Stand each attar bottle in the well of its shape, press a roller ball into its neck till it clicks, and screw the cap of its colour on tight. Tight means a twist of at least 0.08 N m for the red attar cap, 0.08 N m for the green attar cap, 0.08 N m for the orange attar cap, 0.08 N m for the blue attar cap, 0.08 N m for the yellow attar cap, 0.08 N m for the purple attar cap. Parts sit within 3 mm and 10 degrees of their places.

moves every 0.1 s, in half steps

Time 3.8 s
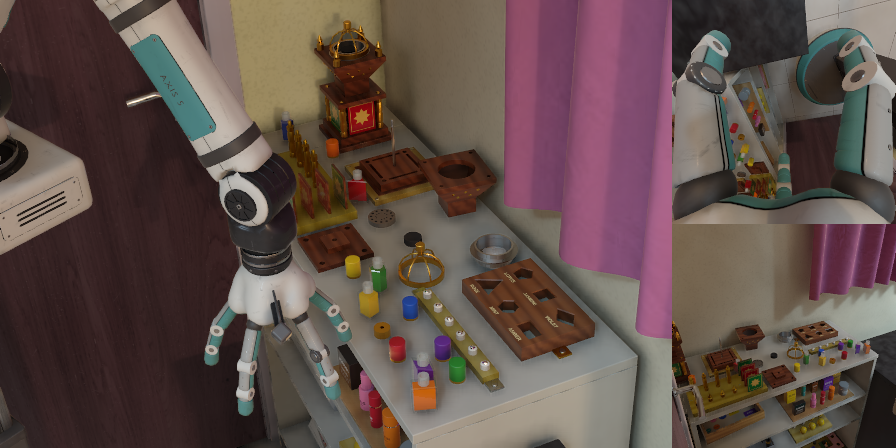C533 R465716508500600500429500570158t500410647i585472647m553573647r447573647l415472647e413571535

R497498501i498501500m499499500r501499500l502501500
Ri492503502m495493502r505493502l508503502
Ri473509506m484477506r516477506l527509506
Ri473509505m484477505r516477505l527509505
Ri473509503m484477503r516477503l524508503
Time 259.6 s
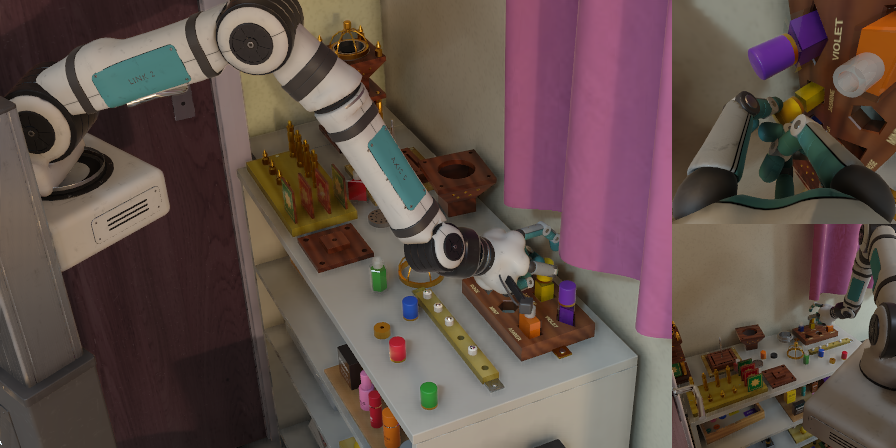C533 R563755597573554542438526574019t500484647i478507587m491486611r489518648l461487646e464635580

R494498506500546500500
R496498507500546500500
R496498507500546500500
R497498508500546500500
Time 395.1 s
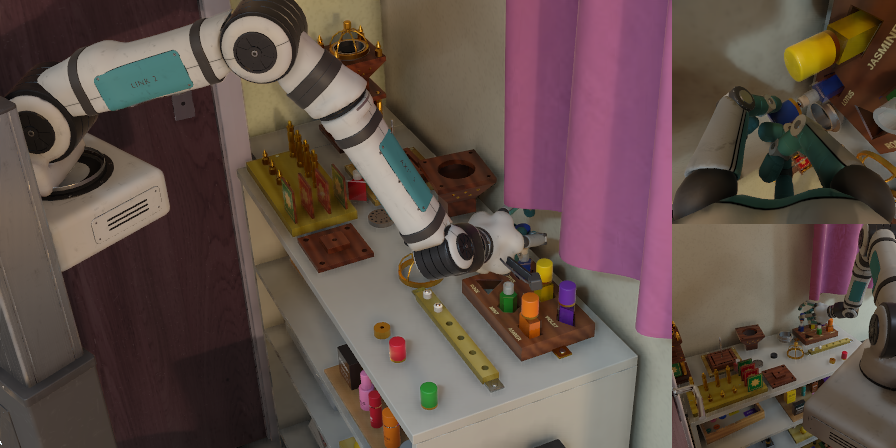C533 R557749612556543570418526550021t500482645i478507587m491486611r488518647l461487646e465638579

R501500503492500512500
R499502502493500508500
R497506501494500506500
R497510501494500504500
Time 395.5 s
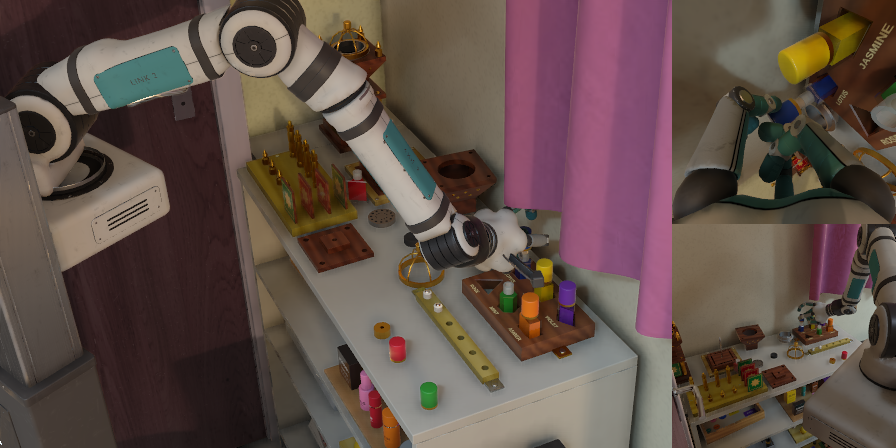C533 R557751612553550568416524549021t500482645i478507587m491486611r488518647l461487646e464637580

R499510502495500503500
R497510501
R497506501
R497504501
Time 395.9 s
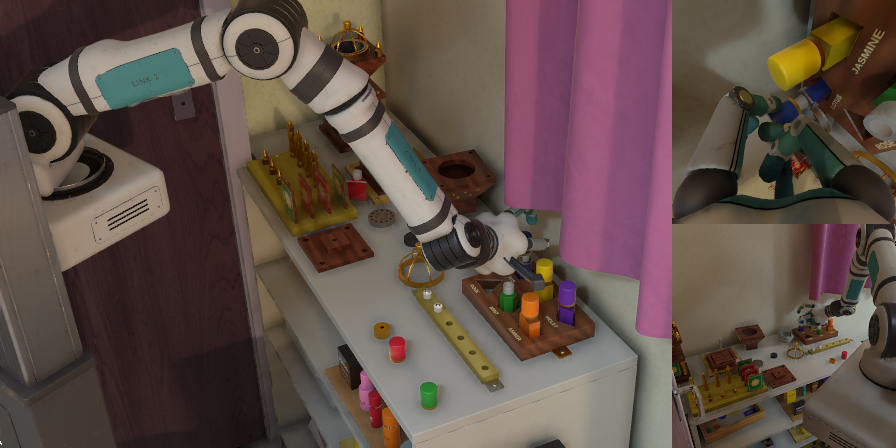C533 R557753613553552567416524548021t500482645i478507587m491486611r488518647l461487646e465638581

hold
R496500501
R494498498
R497498497
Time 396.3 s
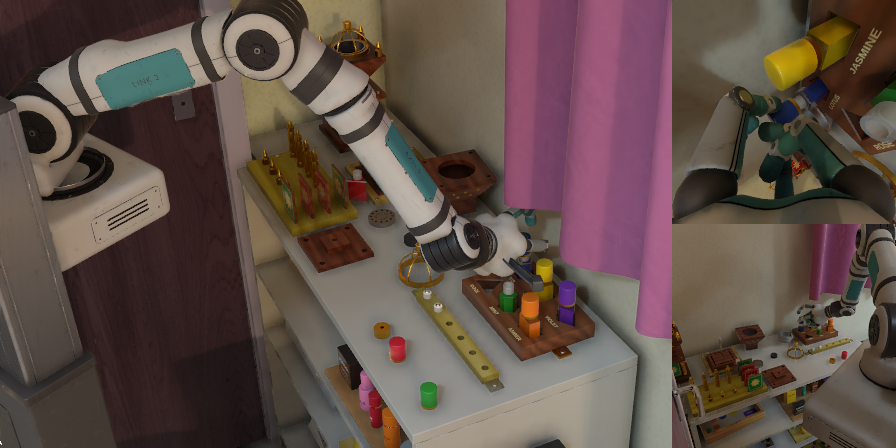C533 R557754612553552567416524548021t500482645i478507587m491486611r488518647l461487646e465638581

hold
R501498498
R500498500
R497502501
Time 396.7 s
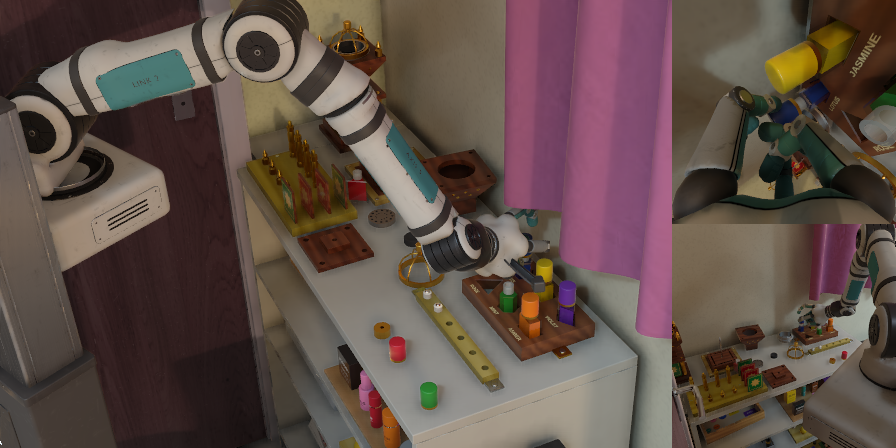C533 R558754612553552567416524548021t500482645i478507587m491486611r488518647l461487646e465639580

R495504503
R496502501
R497500501
hold
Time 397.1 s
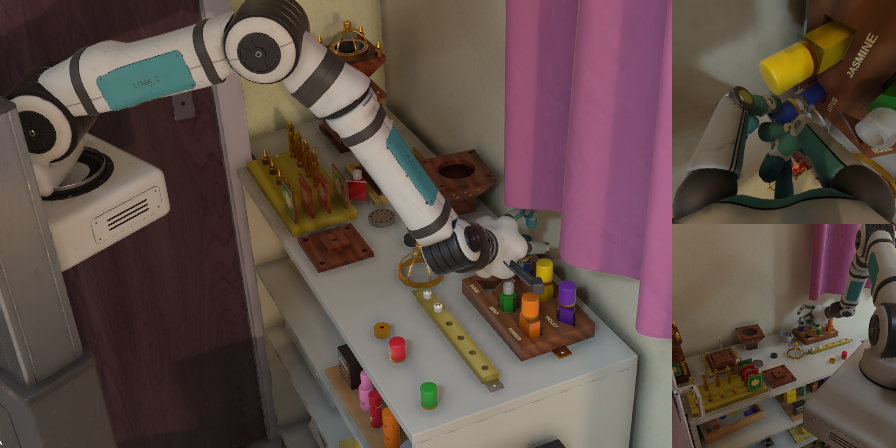C533 R557755612553552567416524548021t500482645i478507587m491486611r488517647l461487646e465640581

hold
hold
Rt500505502r502496500
Rr502495500
hold
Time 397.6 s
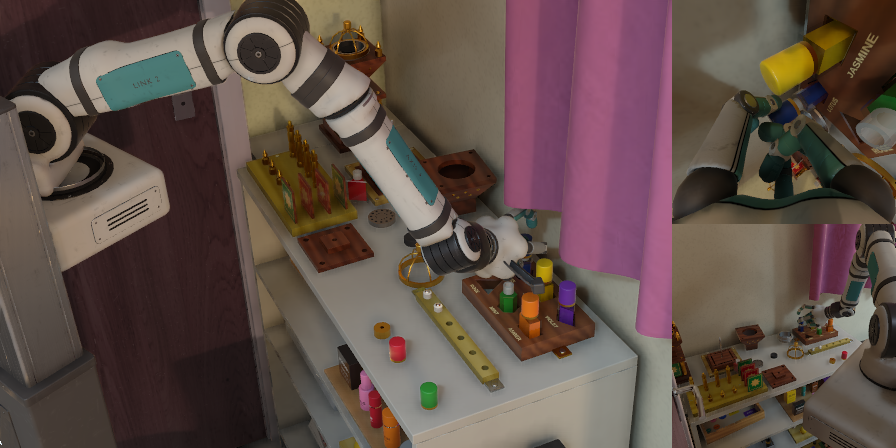C533 R557755612553552567416524548022t500482648i478507587m491486611r487518649l461487646e465640581

Rt500507499r503495499
Rt500509497r504494498
Rt500510495r506492496
hold
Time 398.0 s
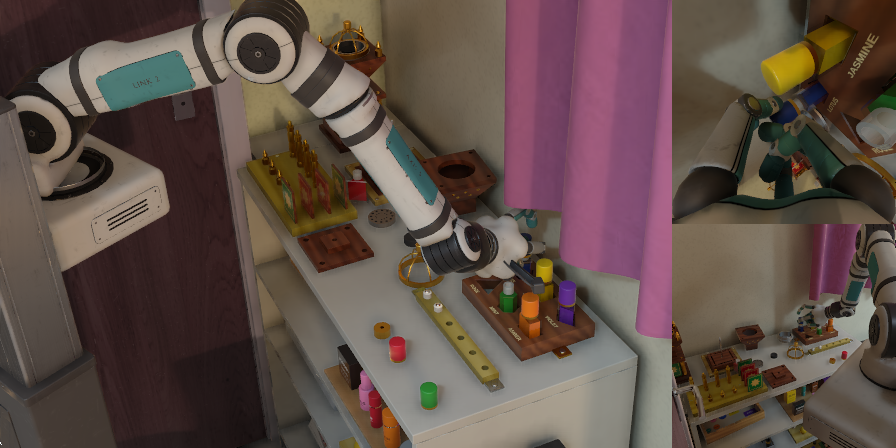C533 R558755612553552567416524548021t500485648i478507587m491486611r487519650l461487646e465640581

hold
R496500501t500498498
Rt500495499
Rt500494499
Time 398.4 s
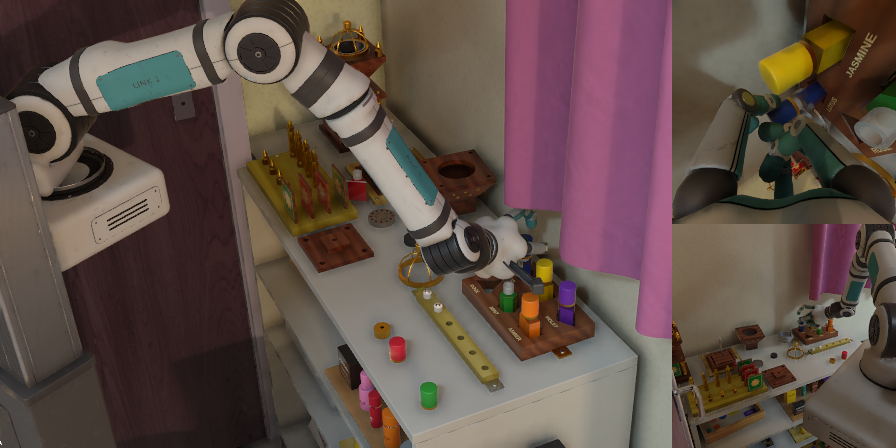C533 R557755612553552567416524548022t500479647i478507587m491486611r488515648l461487646e465640581

Rt500501497
Rt500508496r505494497
R498496499500506500500t500512497r505494497
R497496501499516502500
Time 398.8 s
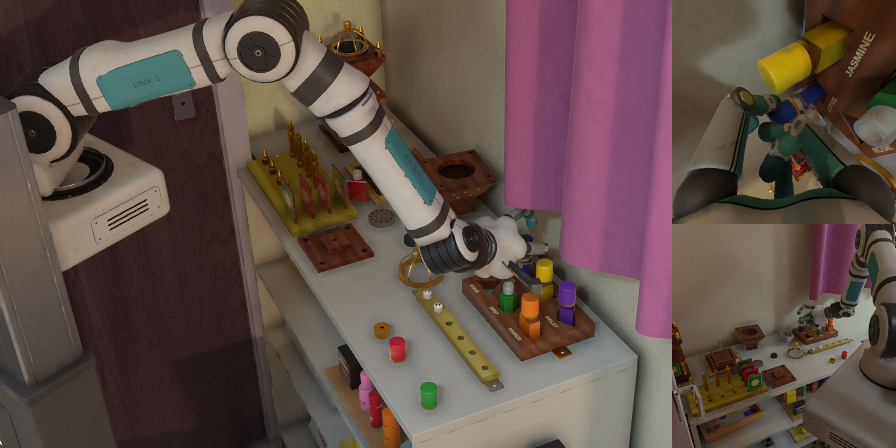C533 R557755612555552566417523551021t500481647i478507587m491486611r489516649l461487646e465639581

R495496503497528501500t500504500
R492498504497536501500t500505500
R494498504498542499500t500508498
R495500503500544500500t500512496
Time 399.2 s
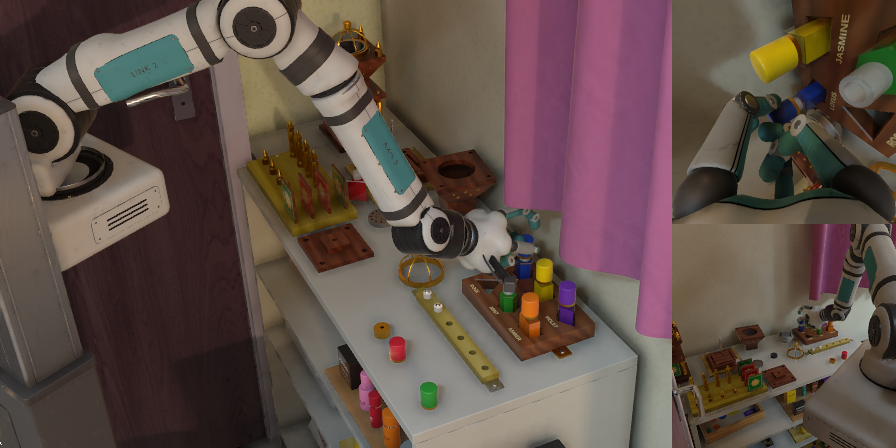C533 R557755613570553548434523572020t500481649i478507587m491486611r490516649l461487646e464633586

R495500503500544500500t500514493
R494500504498542499500t500512493
R496500505498542499500
R496498505500544500500
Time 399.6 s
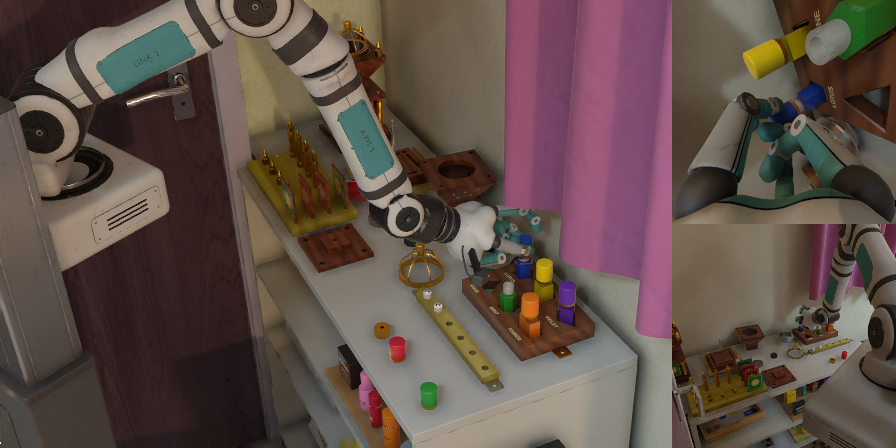C533 R557755612582553523460524588020t500485647i478507587m491486611r488519650l461487646e463630596

R496498505500544500500
R497498508500544500500
R497498508500544500500
R498498506498544499500
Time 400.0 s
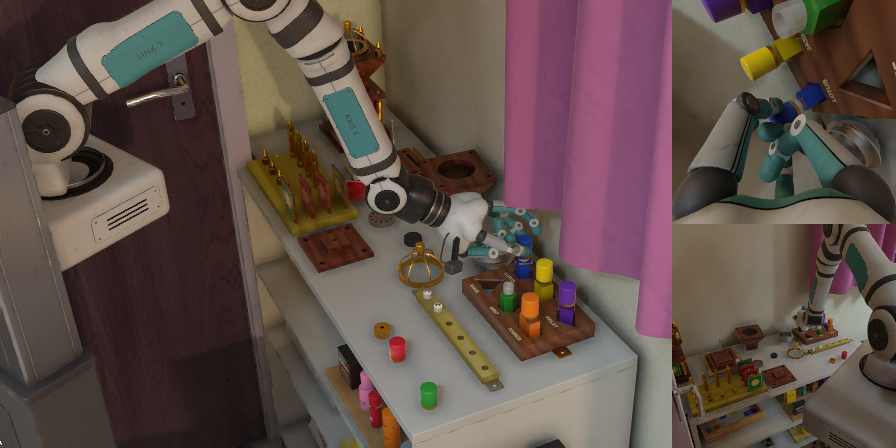C533 R556755613584553496490523597020t500486646i478507587m491486611r488519650l461487646e461629607

R500498506498544499500
R500498506500544500500
R500498506500544500500
R502498507498544499500
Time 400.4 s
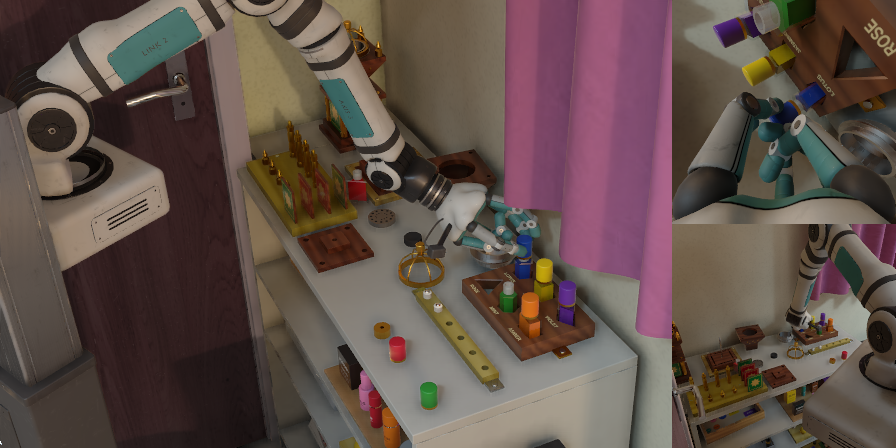C533 R556755614579553470521524595020t500486646i478507587m491486611r488520650l461487646e460631617

R503498505499546497500
R503498505501546498500
R503498505500544500500
R503498505500544500500
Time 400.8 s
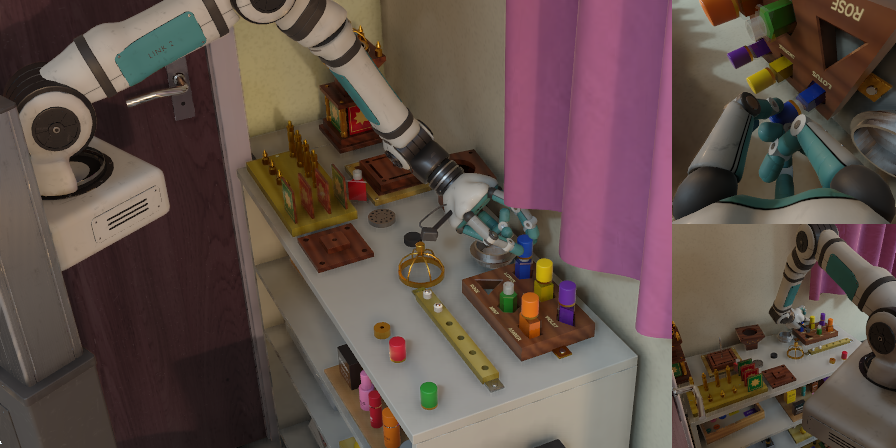C533 R556755614565553445550524583020t500486646i478507587m491486611r488520650l461487646e460638626

R503500505500544500500
R503500503500544500500
R501500503500542500500
R501500503500542500500
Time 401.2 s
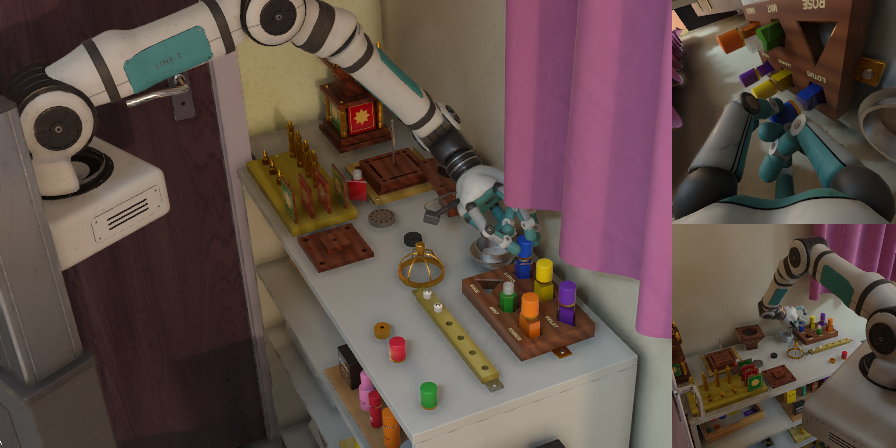C533 R556755615544553428574524563020t500486646i478507587m491486611r488520650l461487646e462649630

R501498503500536500500
R502500501500526500500
R501500498500514500500
R499498497
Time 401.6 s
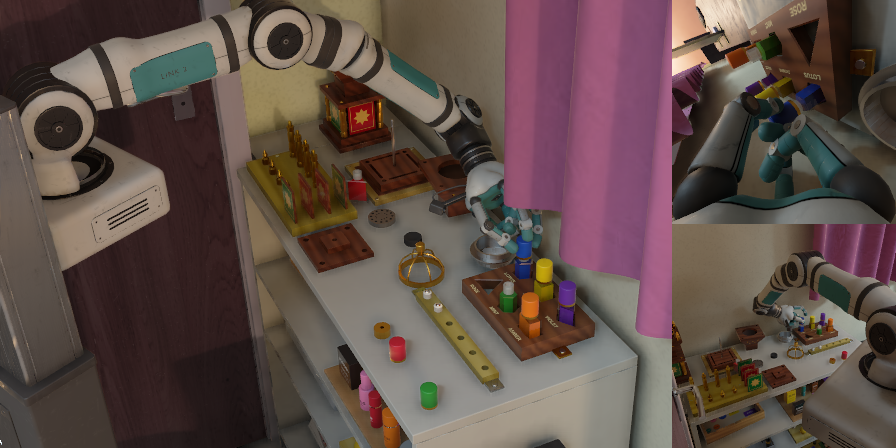C533 R557755616532553421583524550020t500486646i478507587m491486611r488519650l461487646e463659631

hold
hold
Rt500493499r495502500
Rr494502500
Rt500493499r493501499
